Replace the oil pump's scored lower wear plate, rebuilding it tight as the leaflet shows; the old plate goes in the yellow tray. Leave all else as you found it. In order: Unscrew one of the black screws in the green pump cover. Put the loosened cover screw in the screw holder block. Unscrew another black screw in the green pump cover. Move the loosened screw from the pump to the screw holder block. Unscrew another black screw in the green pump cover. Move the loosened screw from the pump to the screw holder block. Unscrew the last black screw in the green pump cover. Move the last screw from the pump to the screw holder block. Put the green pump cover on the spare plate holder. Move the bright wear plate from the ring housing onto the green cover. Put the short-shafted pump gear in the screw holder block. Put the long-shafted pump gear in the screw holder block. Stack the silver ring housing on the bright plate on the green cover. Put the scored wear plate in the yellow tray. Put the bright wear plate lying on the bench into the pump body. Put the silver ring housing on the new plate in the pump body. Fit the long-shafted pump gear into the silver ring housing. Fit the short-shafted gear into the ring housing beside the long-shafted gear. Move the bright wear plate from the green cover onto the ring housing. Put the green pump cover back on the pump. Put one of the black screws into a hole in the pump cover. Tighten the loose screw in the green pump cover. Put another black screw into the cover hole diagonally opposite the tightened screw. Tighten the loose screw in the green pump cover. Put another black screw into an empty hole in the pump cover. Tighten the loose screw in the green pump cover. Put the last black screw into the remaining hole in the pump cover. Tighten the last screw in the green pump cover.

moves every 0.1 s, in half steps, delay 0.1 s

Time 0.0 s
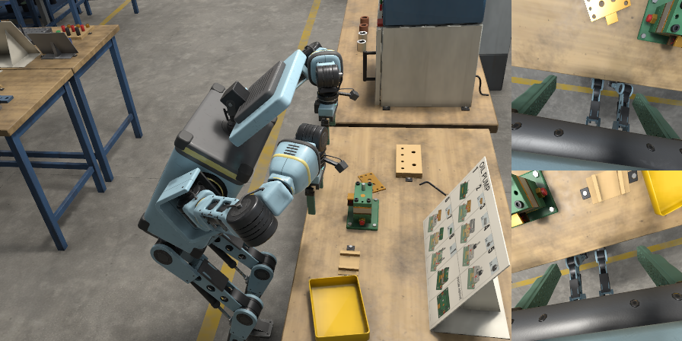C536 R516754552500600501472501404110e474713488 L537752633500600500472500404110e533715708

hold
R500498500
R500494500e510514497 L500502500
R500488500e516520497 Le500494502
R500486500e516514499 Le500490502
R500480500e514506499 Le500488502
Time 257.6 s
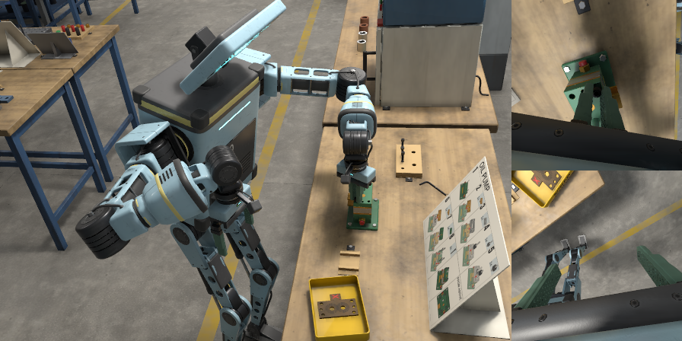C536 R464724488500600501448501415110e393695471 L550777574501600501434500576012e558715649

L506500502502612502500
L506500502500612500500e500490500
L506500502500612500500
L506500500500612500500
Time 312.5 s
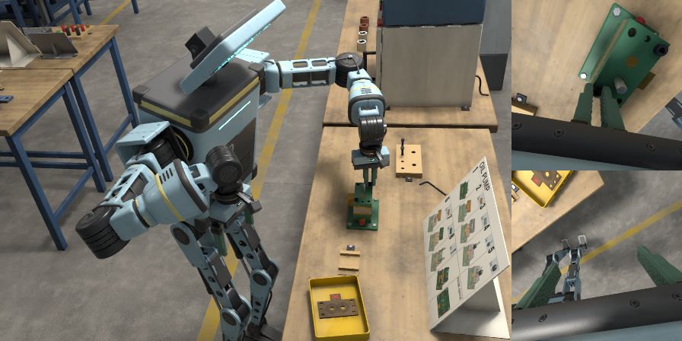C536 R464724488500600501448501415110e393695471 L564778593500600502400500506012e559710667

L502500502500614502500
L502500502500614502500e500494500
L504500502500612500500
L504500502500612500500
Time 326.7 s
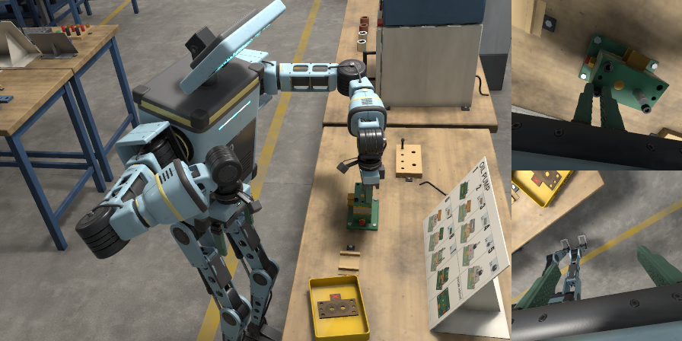C536 R464724488500600501448501415110e393695471 L559777572499600500526500597012e558708648

L506502500498612498500e500496502
L506502500498612498500
L506502500498610498500
L506502498500574498500
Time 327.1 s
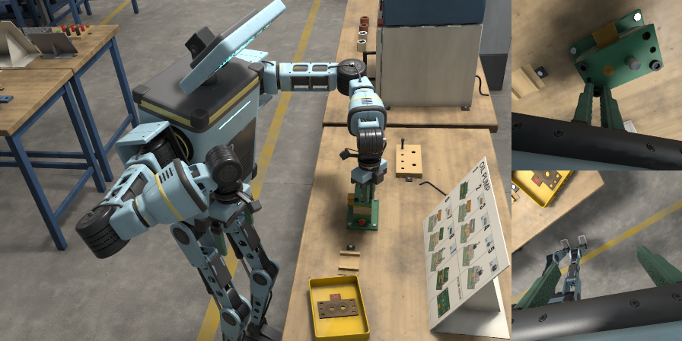C536 R464724488500600501448501415110e393695471 L559777572499600500585501553012e558708648

L506500498500528498500
hold
L504500498498500498500
hold
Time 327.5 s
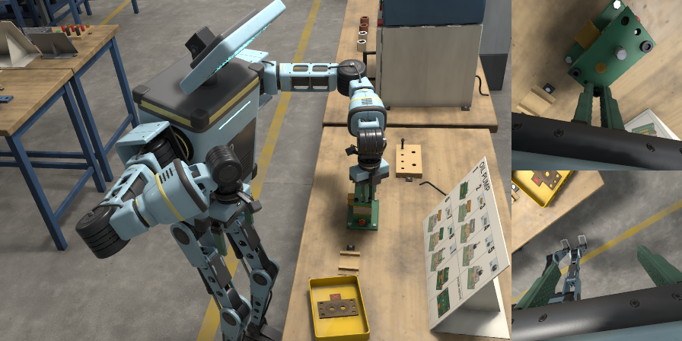C536 R464724488500600501448501415110e393695471 L559777572500600500595500532012e558708648

L504500498500498498510
L504500498500490498507
L502502500500476500500e502494500
L500502500498444500500
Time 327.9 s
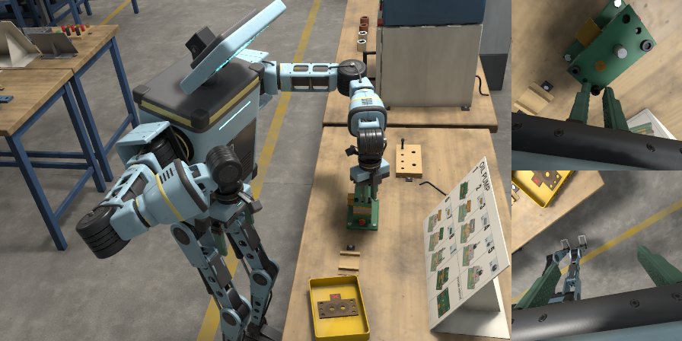C536 R464724488500600501448501415110e393695471 L560777572500600500593500537019e558708648

L500500500500410500500
L500498500500392500500e498498500
L500500500500388500500
L500500498500388500500
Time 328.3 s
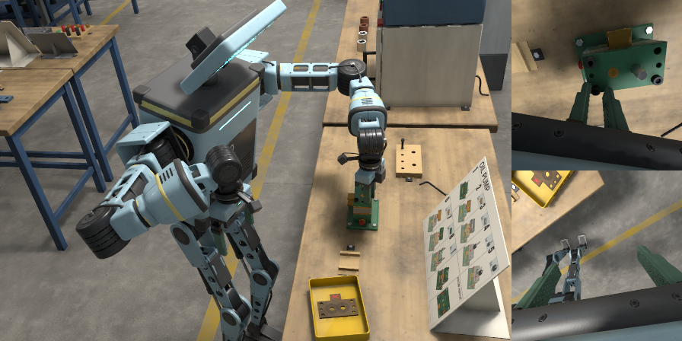C536 R464724488501600501448501415110e393695471 L560776572501600499539500592019e558707648

L500502500500388502500e500502500
L500500500500386500500
L500500500500386500500
L498500500500388500500e500500500
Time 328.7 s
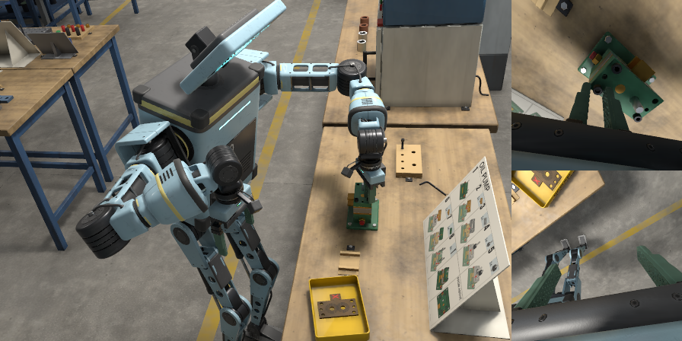C536 R464724488500600501448501415110e393695471 L560777572501600500465501594019e558708648

L500500502500388500500
L500500500500388502500
L500502500500388502500e500500500
L500500500500388500500
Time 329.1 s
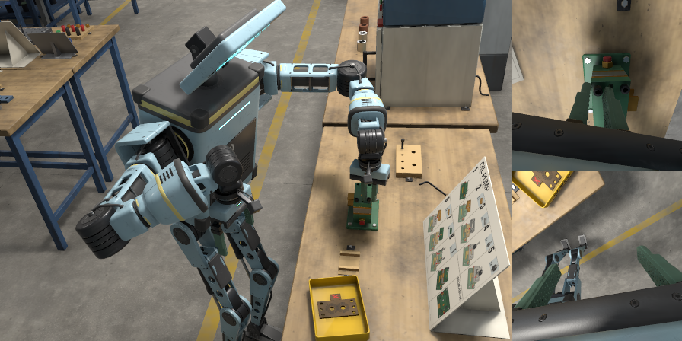C536 R464724488500600501448501415110e393695471 L560777572500600500407500536019e558709648

L500498500500388500500
L500500500500388500500e500500500
L500500500500388500500
L500500500500388502500
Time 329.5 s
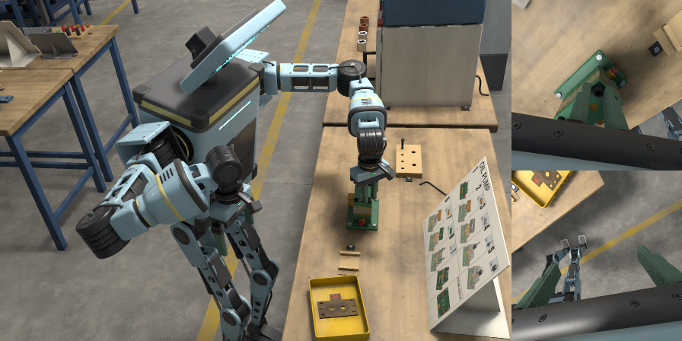C536 R464724488500600501448501415110e393695471 L560777572501600500411501453019e558709648

L500502500500386502500e500502500
L500500500500386500500
L500498498500388500500
L500500500500388500500e500500502
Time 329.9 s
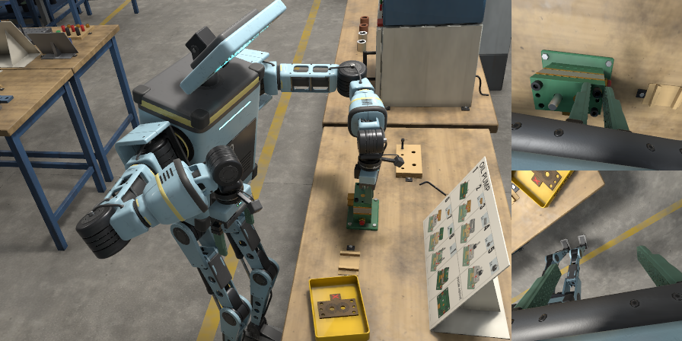C536 R464724488500600501448501415110e393695471 L560777572500600500488500401019e558710648

L500500500500388500500
L500500500500388500500
L500502500500388500500e500502502
L500500500500388500500
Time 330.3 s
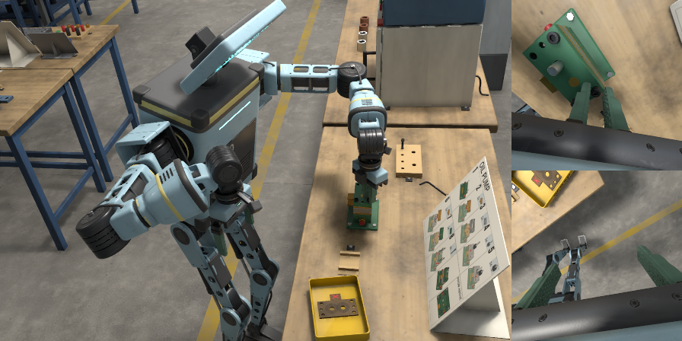C536 R464724488500600501448501415110e393695471 L560777572500600500567500426019e558710648

L500498500500418500500
L500500500500462500500
L500500500
hold
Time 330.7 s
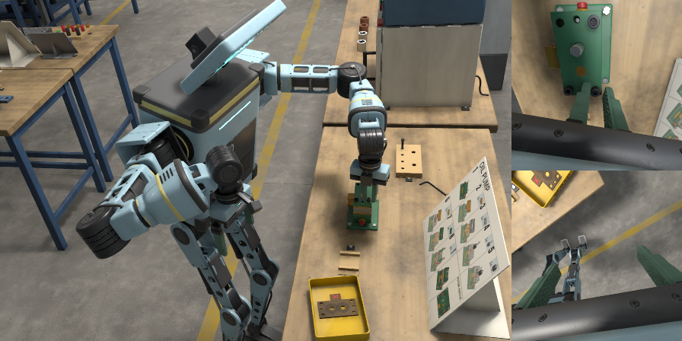C536 R464724488500600501448501415110e393695471 L560777572500600500590500456019e558710648

L500500500500502500481
L500500500500508500500
L500500500500518500500
L504500500500548500500e500494500
L504500500500586500500
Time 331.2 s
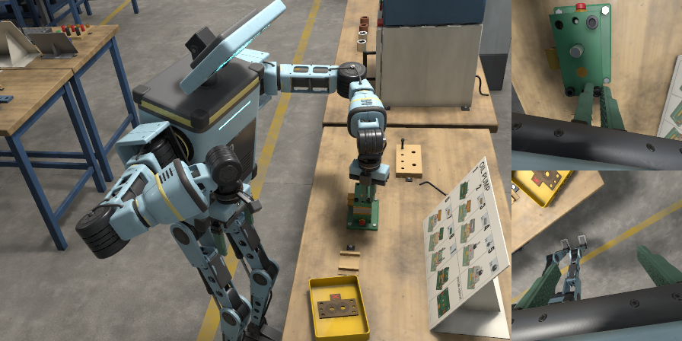C536 R464724488500600501448501415110e393695471 L560777572500600500587500450012e558710648

L502500500498606498500
L502500500498612498500e500494500
L502500500500614500500
L502500500500614500500
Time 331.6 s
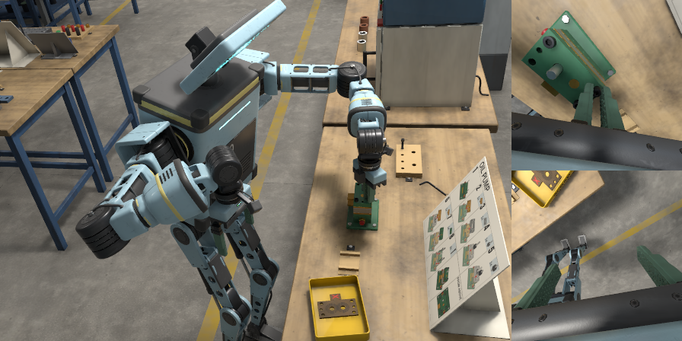C536 R464724488500600501448501415110e393695471 L560777572500600499521499402012e558709648

L502500500500612498500e502496498
L502500500500612498500
L502500500500612498500
L502500502500612498500e500494500
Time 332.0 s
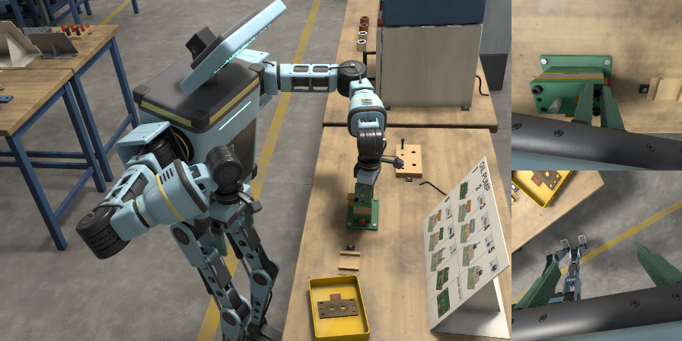C536 R464724488500600501448501415110e393695471 L560777572500600499439500420012e558709648

L502500502500612500500
L502500502502612500500
L504500502500612498500e500496498
L504500502500612498500
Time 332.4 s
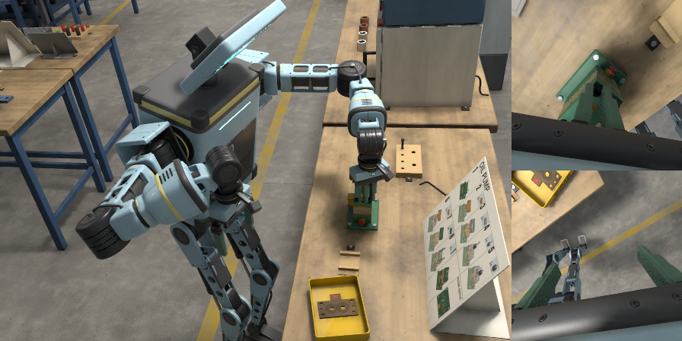C536 R464724488500600501448501415110e393695471 L560777572500600500400500493012e558709648

L504500502500612498500
L504500502500612498500e500494498
L504500502500612498500
L504500502500612498500
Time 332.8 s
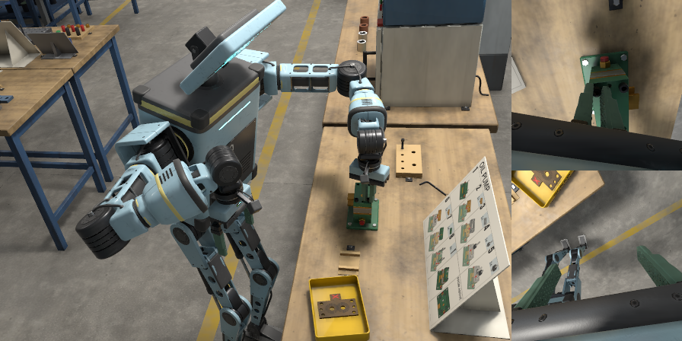C536 R464724488500600501448501415110e393695471 L559777572499600499422500563012e558708648

L506500502500612498500e500496500
L506500502500612498500
L506500500500612496500
L506500500498612498500e500496500
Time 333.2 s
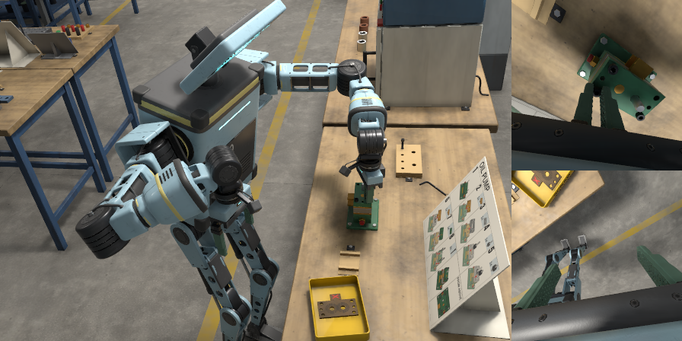C536 R464724488500600501448501415110e393695471 L559777572499600500496500600012e558708648

L506500500498612498500
L506502500500612498500
L506502500500612498500e500496500
L504502500500592498500
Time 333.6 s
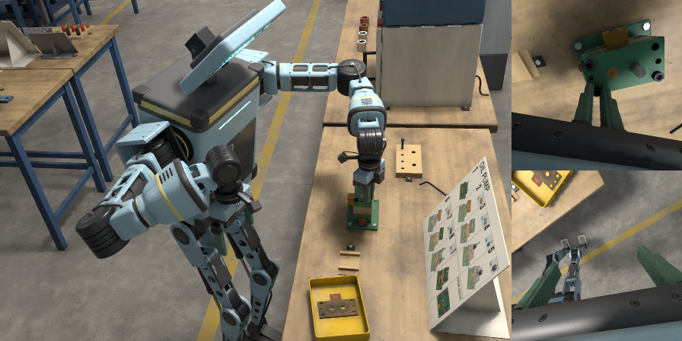C536 R464724488500600501448501415110e393695471 L559777572500600500573500568011e558708648

L504502500500546498500
hold
hold
L504502500498488500510
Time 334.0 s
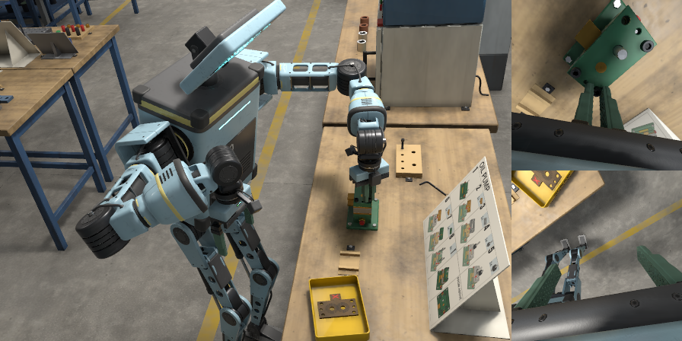C536 R464724488500600501448501415110e393695471 L559777572500600500594500533011e558707648

L504502500498470500508
L502502500500436500500
L500500498500404500500e500496498
L500500500500390500500
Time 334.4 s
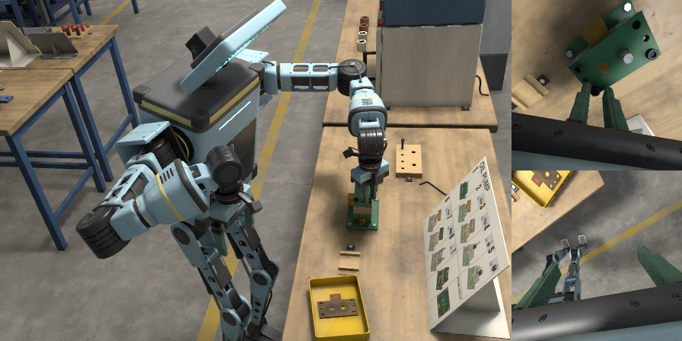C536 R464724488500600501448501415110e393695471 L560777572500600499583500555019e558708648

L500500500500388500500
L500500500500388500500
L500500500500388500500e500498498
L500500500500388502500
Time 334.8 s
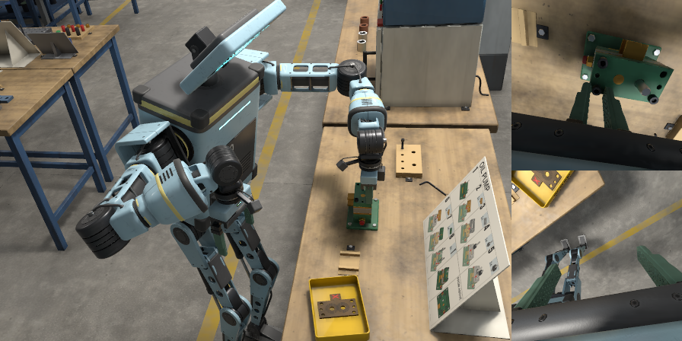C536 R464724488500600501448501415110e393695471 L560777572501600499503501600019e558708648

L498500500500388502500
L500500500500388500500e500500498
L500500500500388500500
L500500500500388502500
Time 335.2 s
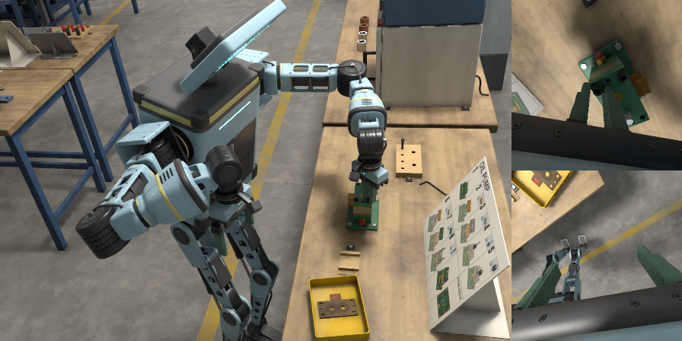C536 R464724488500600501448501415110e393695471 L560777572501600499435501576019e558708648

L500502500500386502500e500500498
L500500500500386500500
L500498500500388500500
L500500500500388502500e500500500
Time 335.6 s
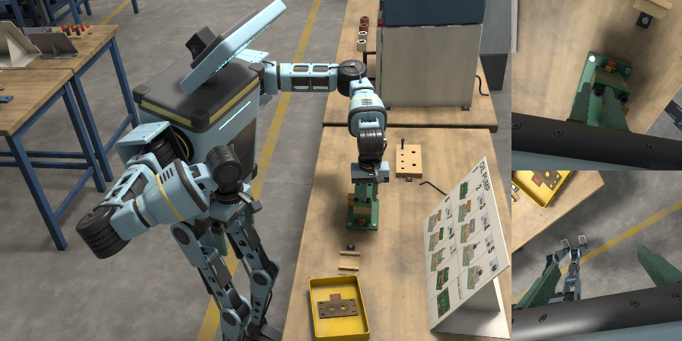C536 R464724488500600501448501415110e393695471 L560777572501600499400501500019e558709648

L500500500500388502500
L500500500500388500500
L500502500500388500500e500502500
L500500500500388500500
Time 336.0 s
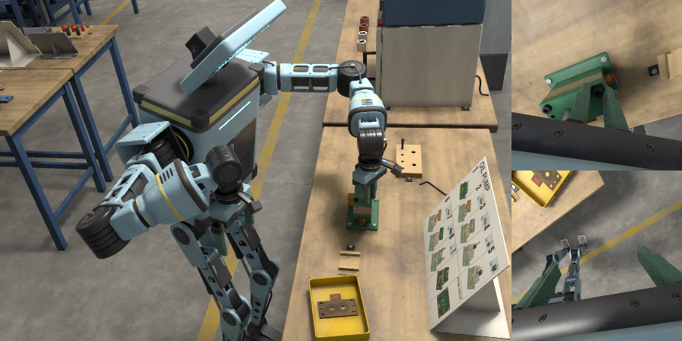C536 R464724488500600501448501415110e393695471 L560777572500600500434500425019e558709648

L500498500500388500500
L500500500500388502500e500500500
L500500500500388500500
L500500500500386500500
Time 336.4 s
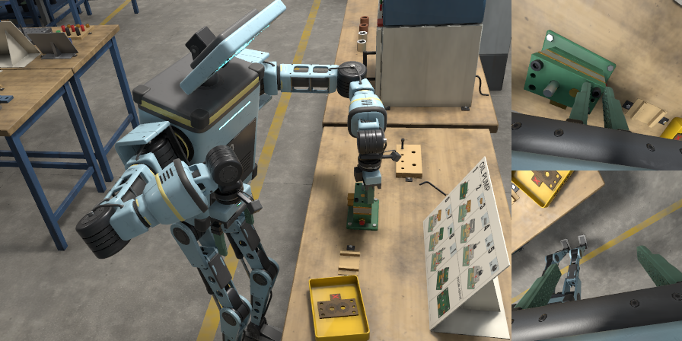C536 R464724488500600501448501415110e393695471 L560777572500600500513500401019e558710648

L498500500500386500500e500502502
L500500500500390500500
L500500500500426500500
L500502500500472500500
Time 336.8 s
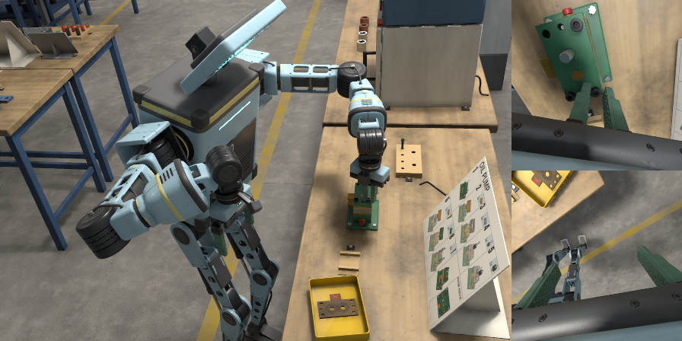C536 R464724488500600501448501415110e393695471 L560777572500600500587500450019e558710648

hold
L500500500
L500500500500502500481
L500500500500510500500
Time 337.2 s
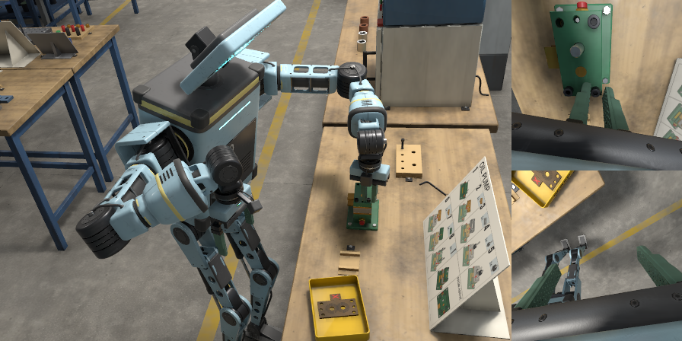C536 R464724488500600501448501415110e393695471 L560777572500600500589500455019e558710648

L500500500500522500500
L502500498500554500500e502494500
L502500498500590500500
L502500500498610500500
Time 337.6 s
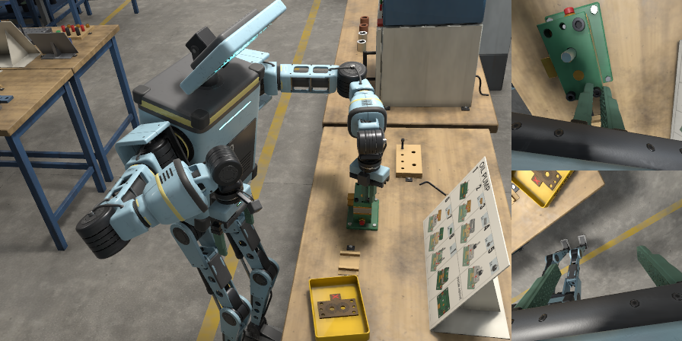C536 R464724488500600501448501415110e393695471 L560777572500600500572500431012e558710648

L502500500498614500500e498494502
L502500500500612498500
L502500500500612498500
L502500500500612500500e502496500
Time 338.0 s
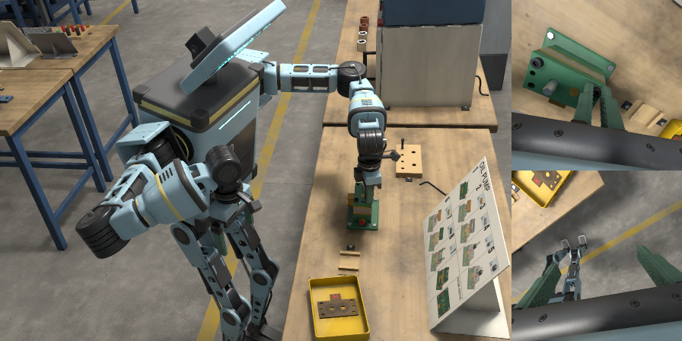C536 R464724488500600501448501415110e393695471 L560777572500600500495500400012e558709648

L502500500500612500500
L502500500500612498500
L502500502500612498500e500496500
L502500502500612498500
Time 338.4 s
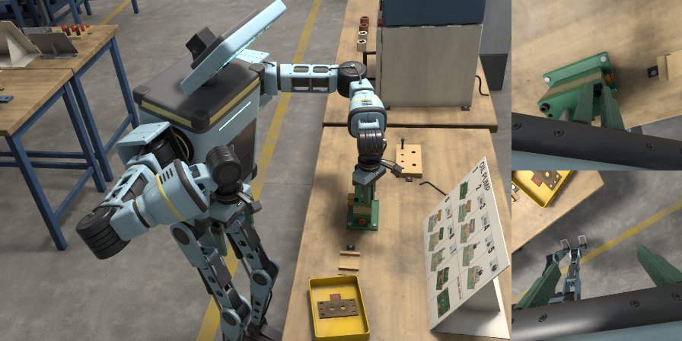C536 R464724488500600501448501415110e393696471 L560777572500600500421500438012e558710648

L502500502500612500500
L504500502500612500500e500494500
L504500502500612498500
L504500502500612498500
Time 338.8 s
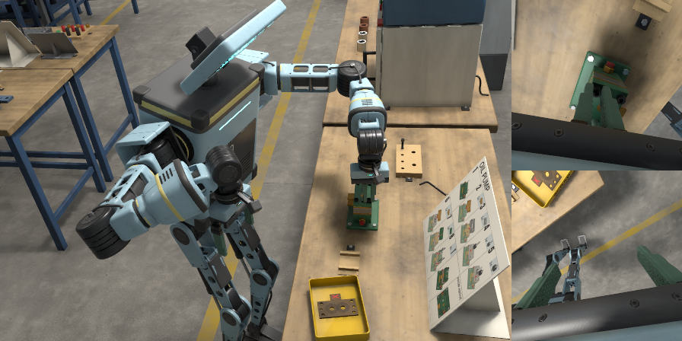C536 R464724488500600501448501415110e393695471 L559777572499600499402500519012e558709648

L504500502500612498500e500496500
L504500502500612498500
L506500502500612498500
L506500502500612498500e500494500
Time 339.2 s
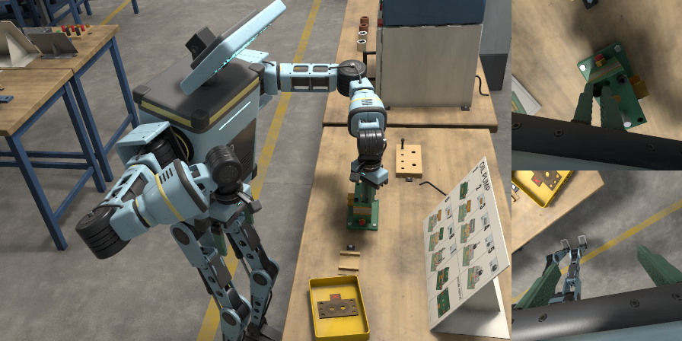C536 R464724488500600501448501415110e393695471 L559777572499600500449500586012e558709648

L506500502500612496500
L506500502500612496500
L506500500500614498500e500496502
L506500500500612498500
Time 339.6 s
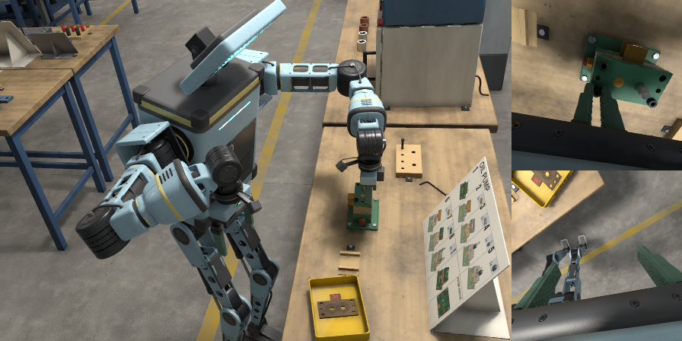C536 R464724488500600501448501415110e393695471 L559777572500600500542500591012e558708648

L506500500498612498500
L506500500498612498500e500496502
L506500500500582498500
L504500500500536498500
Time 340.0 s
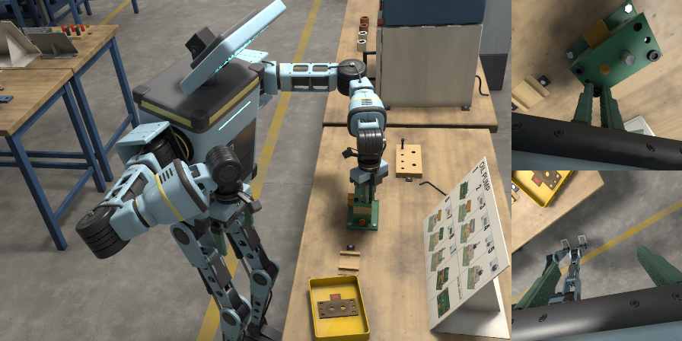C536 R464724488500600501448501415110e393695471 L559777572500600500591500541012e558708648

hold
L504500498500500500500
hold
L504500498500500498510
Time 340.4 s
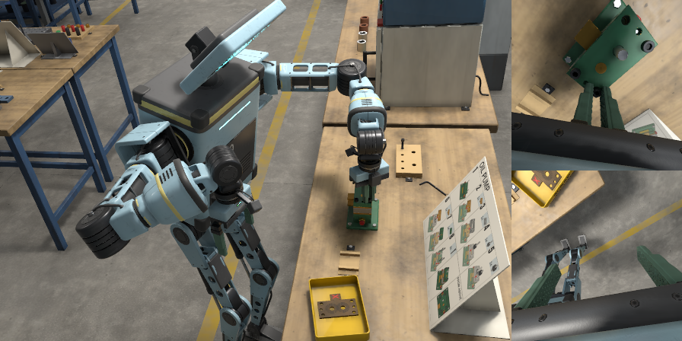C536 R464724488500600501448501415110e393695471 L559777572500600500595500532012e558708648

L504500500498492498507
L504500500498480500500
L500500500500452500500
L500500498500416500500
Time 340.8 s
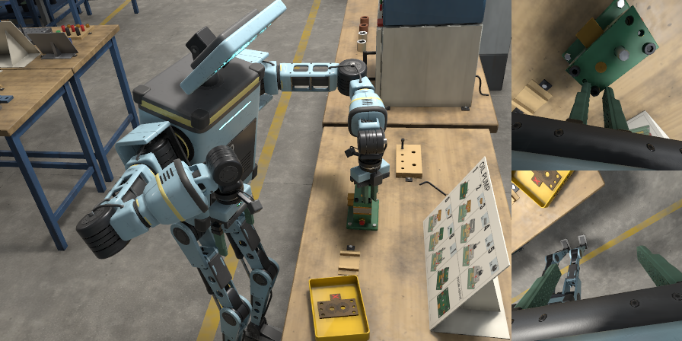C536 R464724488500600501448501415110e393695471 L560777572500600499590500543019e558708648

L500500498500394500500e500498498
L500500500500388500500
L500500500500388500500
L500500502500386502500e500498500
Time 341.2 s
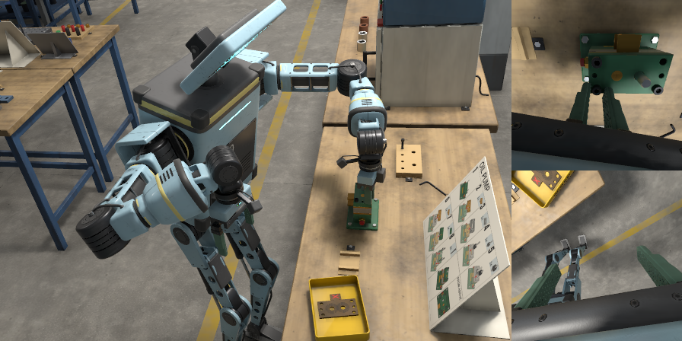C536 R464724488500600501448501415110e393695471 L560777572501600499523500597019e558708648

L500500502500386502500
L500498500500388500500
L498500500500388500500
L500500500500388500500e500498498
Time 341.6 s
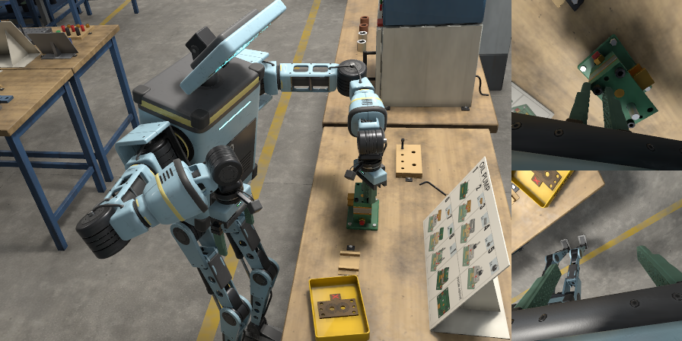C536 R464724488500600501448501415110e393695471 L560777572500600499450501587019e558708648

L500502500500388502500
L500500498500388502500
L500500500500388500500e500500498
L500500500500388500500
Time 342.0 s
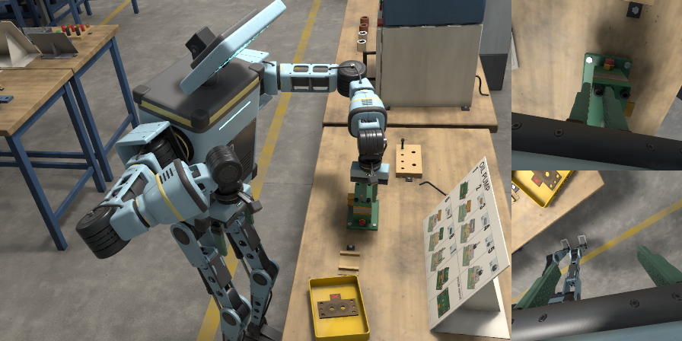C536 R464724488500600501448501415110e393695471 L560777572500600499402500520019e558709648

L500500500500388502500
L500502502500386502500e500500500
L500500500500386500500
L500498500500388500500
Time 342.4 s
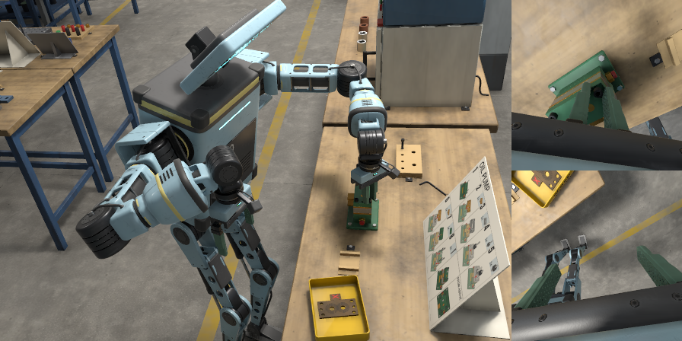C536 R464724488500600501448501415110e393695471 L560777572501600499428500430019e558709648

L498500500500388502500
L500500500500388500500e500498500
L502500500500388500500
L500500498500388500500
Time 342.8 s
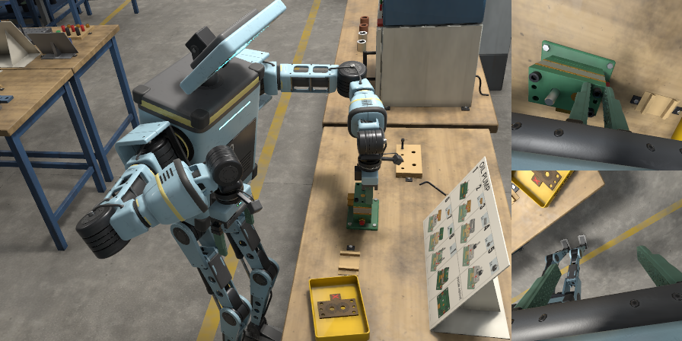C536 R464724488500600501448501415110e393695471 L560777572500600500505500400019e558710648

L500500500500388500500e500502500
L500500500500414500500
L500500500500458500500
hold
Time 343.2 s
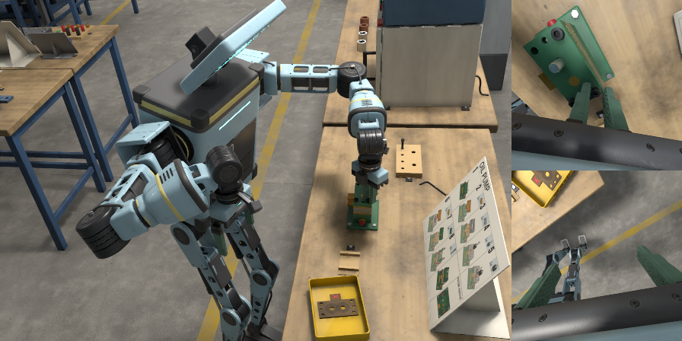C536 R464724488500600501448501415110e393695471 L560777572500600500560500420019e558710648

hold
L500500500500512500481
L500500500500530500500
L502500500498564500500
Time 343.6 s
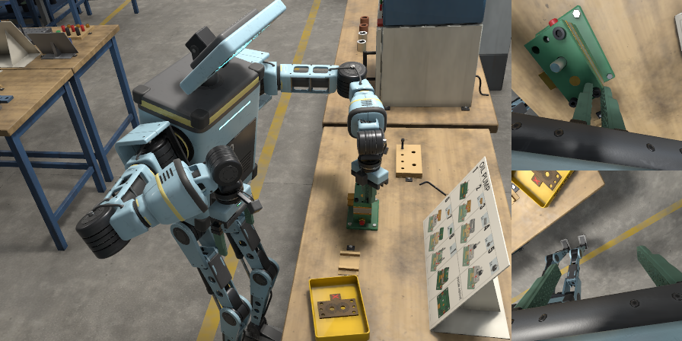C536 R464724488500600501448501415110e393695471 L560777572500600500556500417012e558710648

L502500498500596500500e502494500
L502500500500608500500
L500500500500612500500
L500500500500612498500e498494500
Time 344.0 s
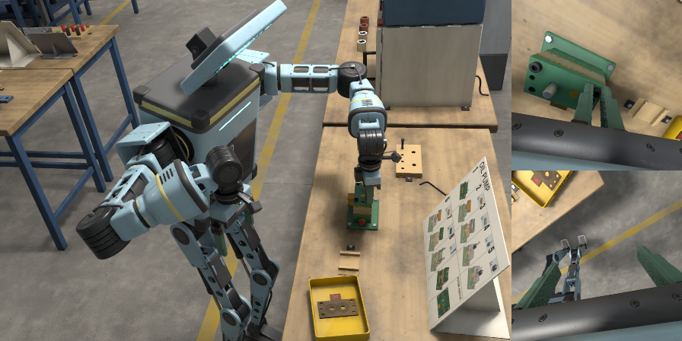C536 R464725488500600501448501415110e393696471 L560777572500600500489500401012e558710648

L502500500500612498500
L502500502500612500500
L502500502500612500500e502496500
L502500502500612500500
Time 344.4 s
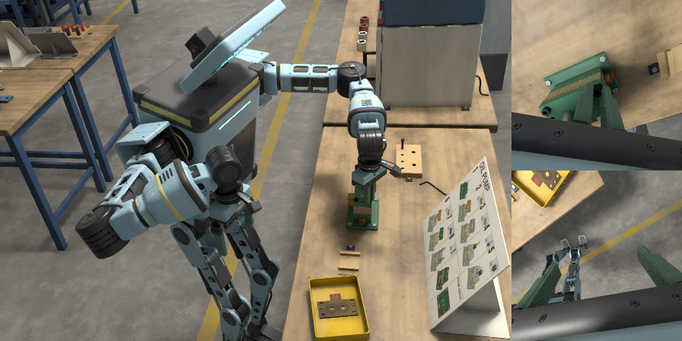C536 R464724488500600501448501415110e393695471 L560777572500600499418500443012e558710648

L502500502500612498500
L504500504500612498500e500494500
L504500504502612498500
L504500504502612498500
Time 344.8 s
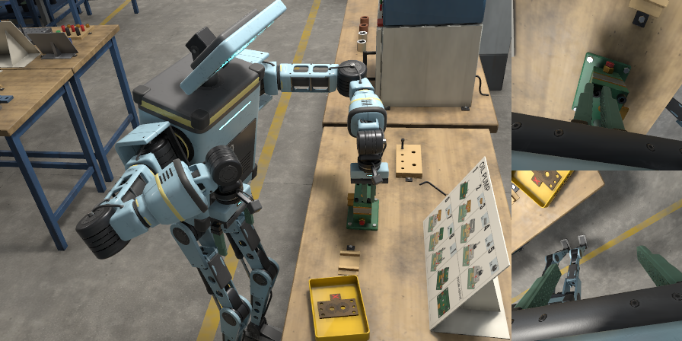C536 R464724488500600501448501415110e393695471 L559778572500600499406500535012e558709648

L504500502500612498500e500496500
L506500502500612498500
L506500502500612498500
L506500502500612498500e500496500
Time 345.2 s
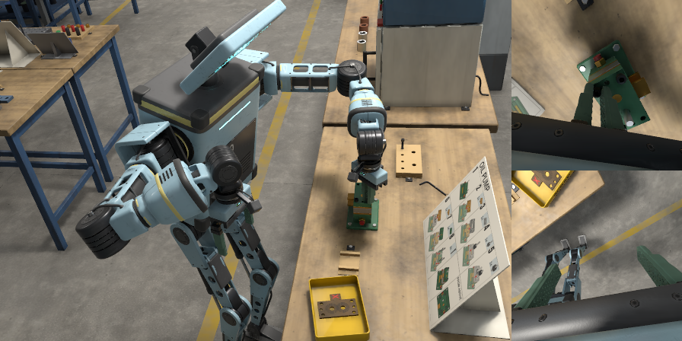C536 R464724488500600501448501415110e393695471 L559778572499600500465500594012e558709648

L506500502500612498500
L506500502500612498500
L506500500498612498500e500496502
L506500500498612498500
